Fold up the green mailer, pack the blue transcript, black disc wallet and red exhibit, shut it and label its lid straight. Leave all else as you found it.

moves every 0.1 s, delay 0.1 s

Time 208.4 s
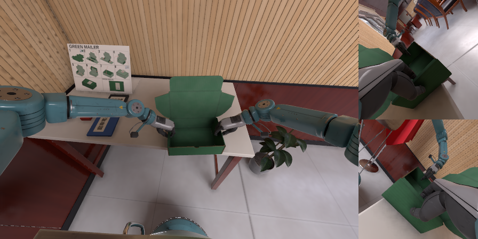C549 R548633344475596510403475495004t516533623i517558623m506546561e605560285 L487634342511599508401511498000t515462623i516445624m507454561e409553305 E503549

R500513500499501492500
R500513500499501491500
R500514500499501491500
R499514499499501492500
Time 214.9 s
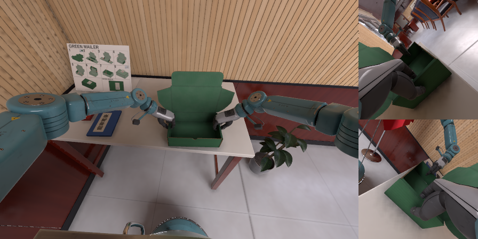C549 R549634353490599511401490505001t516535623i517554624m506546562e598557290 L487633356512599506401511506000t516462623i516443624m507455562e419559306 E503549

R501503514500503500500 L499503520500503501500
R501503509 L500503513
hold
L499503501
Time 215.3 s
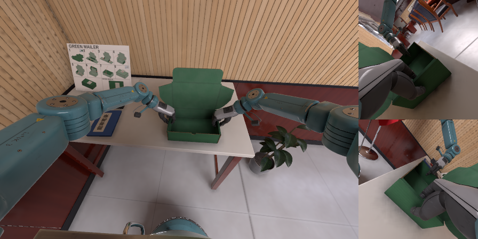C549 R549634358491599512401490508000t516535624i517555624m507546562e594559293 L488633363511599506401511510000t516462623i516443624m507455562e430562308 E503549

hold
R500501501 L500501501500500500500
hold
Lt501488496
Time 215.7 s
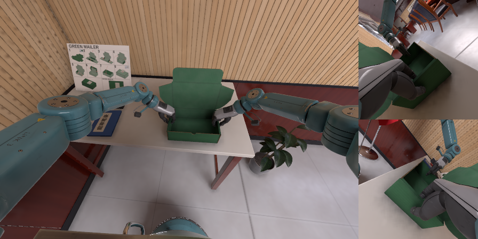C549 R549634358491599512401490508000t516535624i517555624m507546562e594558293 L488633363511599506401511510000t516462623i516443624m507455562e430562308 E503549

hold
R500500500 L500500500
hold
Ri501490496
hold
Li502512496
R500501500t501506498i501495498 L500501500t501494498i501506498
R500502499500500501500t500499500i501500500 L499503500500500499500t500501500i500500499
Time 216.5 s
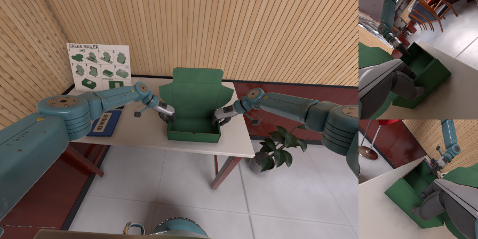C549 R549634358491599511401490508000t516535624i517555624m507546562e594558292 L488633363511599506401511510000t515463624i516443625m507455562e430562308 E503549

R500502499500500502500i500501500 L499503500500500498500i500499500
R500502499499500502500t500499500i500502500 Lt500502500i500498500
R500502500499500502500t500498500i499502500 L499503500499500499500t500502500i500498500
R500502500500500502500t500497500i500504500 L499502500499500498500t500503500i499497500
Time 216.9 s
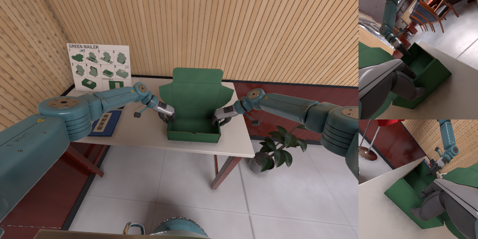C549 R548634358489599511401488508004t515532624i517557624m507546562e594559292 L488633364513599506401513510002t515465624i516441625m507455562e430563307 E503549

Rt500493500i499508501m500499505 Lt500508500i499492500m500500504
Ri499509501m500497509 Lt500508501i499493501m500502508
Rm500498512 Li500494501m500502512
Ri499504501m499500510 Lm500501509
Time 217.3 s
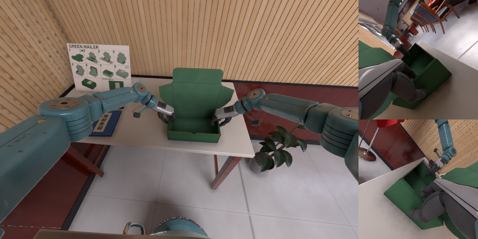C549 R548633358487599512401486508012t515527624i517564625m507544565e594560292 L488633364515599505402515510011t515471624i515435625m507455564e430563307 E503549

Rm499500509 L501504500m499500508
R498497499501500496500m499501509 L502496499502500504500m499499509
R497483497503501491500m500502510 L502483497506500508500m499499509
R497470493503501490500m500503508 L502470492508499509500m500497508
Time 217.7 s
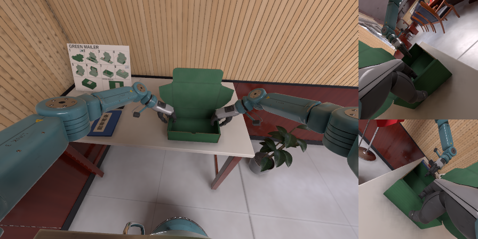C549 R549632358489599513401488508015t515525624i516568626m506542573e596558292 L487632364513599507401513510014t515474625i516432626m506458573e428562308 E503549

R497462488503501492500i499500500m500501501 L500462487507499508500m500499499
R498472489502501495500 L500471488504499505500m500499496
R500488495m500498496 L500487495m500500496
Rm500499498 Lm500500498
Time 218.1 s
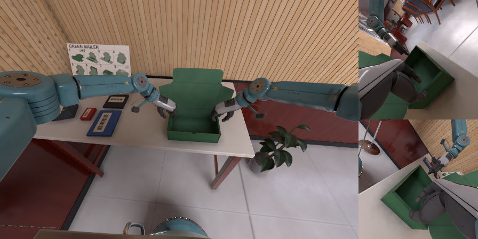C549 R548618354502598517400500510016t515525624i515568626m506544578e603542290 L487618360502599517400500509015t515474625i516432626m506456576e417545308 E503549

Rm500499498 Lm500501499
Rm500500498
hold
hold
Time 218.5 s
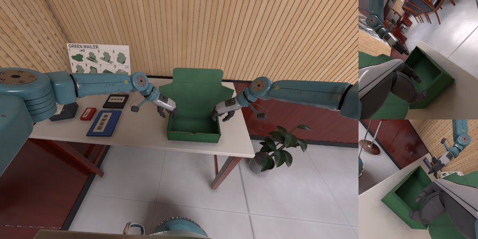C549 R548618354502599517400500510015t515525624i515568626m506543576e603542290 L487618360502599517400500509015t515474625i516432626m506456575e417545308 E503549

R499499500m500500499 L500500499
hold
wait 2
Ri500501500
Rt500492502i500512500m500502505
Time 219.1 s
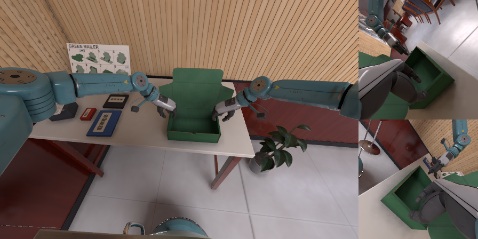C549 R548618354502599517400500510016t515525624i515568626m506543575e603542290 L487618359502599517400500509015t515474625i516432626m506457575e417545308 E503549

Rt499471501i500528498m498515526
Rt499453492i501550487m497550540
Rt498452484i502549482m496572530
Rt500465482i506533485m500568509
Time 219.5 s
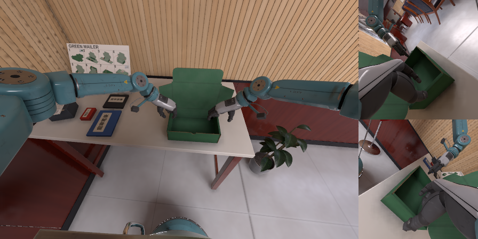C549 R548618354502599517400500510096t514482620i516614616m503586616e603542290 L487618359502599517400500509015t515474625i516432626m506457575e417545308 E503549

Rt500482488i505515491
Rt501492493m502520493
R500500500500500499500t501497497
R496501497500499499500t501503502i501496503m500500501
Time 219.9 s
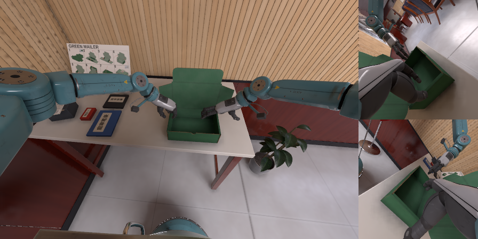C549 R548618354502599517400500510096t515464607i521629608m504629609e602542290 L487618359502599517400500509015t515474625i516432626m506457575e417545308 E503549

R479504488499497500500t500506504i500496503m500498502
R462506480497496500500t500502502i500498502
R454507476497495500500t500503502i500498501
R454508475497494500500t500510506i500493504m500496502
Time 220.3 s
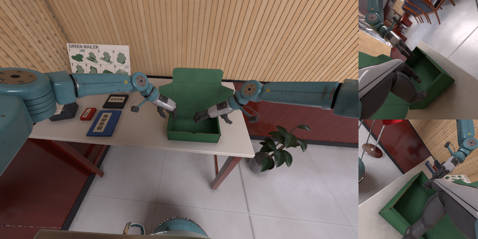C549 R534620347501599514400501504096t515468610i521626610m504627611e598541293 L487618359502599517400500509015t515474625i516432626m506457575e417545308 E503549

R455507475497494500500t500501500i500498501m500499500
R455507475497495500500t500506504i500495503m500497502
R454507475497495500500t500495497i500504498m500501500
R454508475497494500500m500501500
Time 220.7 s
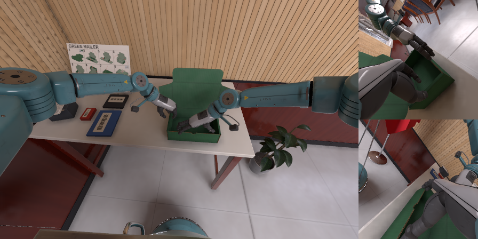C549 R517623337501599510400501497096t515473613i521621613m504624612e590540297 L487618359502599517400500509015t515474625i516432626m506457575e417545308 E503549

R454507475497494500500
R454507475497495500500
R454507475497495500500
R454508475497495500500
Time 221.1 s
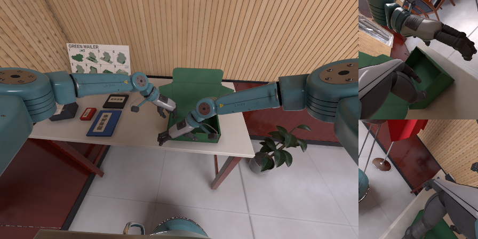C549 R496626327501600506401501489096t515469611i521625611m504625612e576540302 L487618359502599517400500509015t515474625i516432626m506457575e417545308 E503549

R455508475497495500500
R455507475498495500500
R454507475498494500500e463514499
R458507478497495501500e470522497
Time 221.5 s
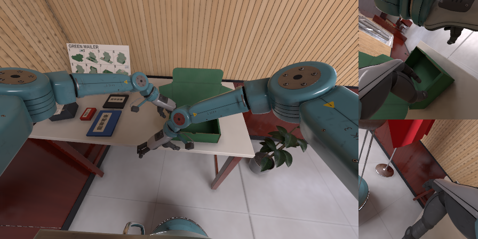C549 R476630316501600502402501481096t515468611i521625611m504625612e558542304 L487618359502599517400500509015t515474625i516432626m506457575e417545308 E503549

R475504487498497501500e484515497
Re495505499
R500499500
hold
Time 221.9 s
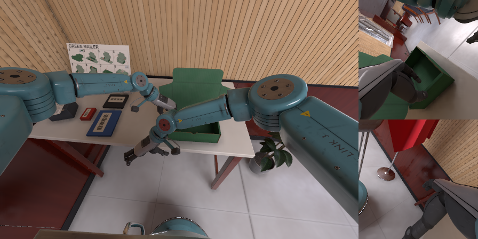C549 R467631311501600499403500477096t515468611i521625611m504625612e550548303 L487618359502599517400500509015t515474625i516432626m506457575e417545308 E503549

hold
B502505498
B505513496
B508522493
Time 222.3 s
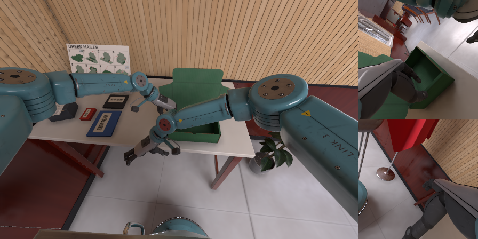C549 R467631311500600500403500477096t515468611i521625611m504625612e550548303 L487618359502599517400500509015t515474625i516432626m506457575e417545308 E503549

B510530490
B513537487
B516543485
B518548483
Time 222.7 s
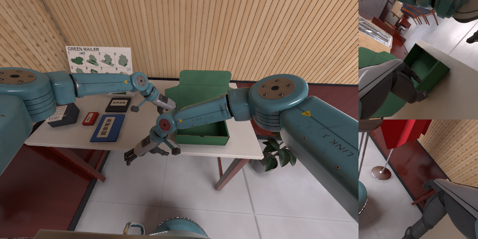C549 R467631311500600500403500477096t515468611i521625611m504625612e550548303 L487618359502599517400500509015t515474625i516432626m506457575e417545308 E503549

B520553482
B521558480
B523561479
B524563478
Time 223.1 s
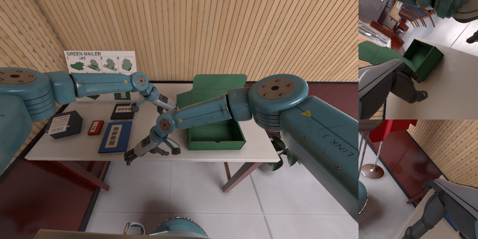C549 R467631311500600500403500477096t515468611i521625611m504625612e550548303 L487618359502599517400500509015t515474625i516432626m506457575e417545308 E503549

B524563478
B523562478
B522561479
B522559480
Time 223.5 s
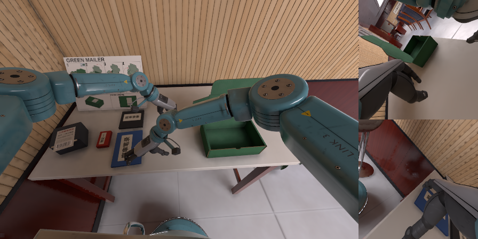C549 R467631311500600500403500477096t515468611i521625611m504625612e553548302 L487618359502599517400500509015t515474625i516432626m506457575e420545306 E503549

B521555481
B518550483
B516544485
B514538487
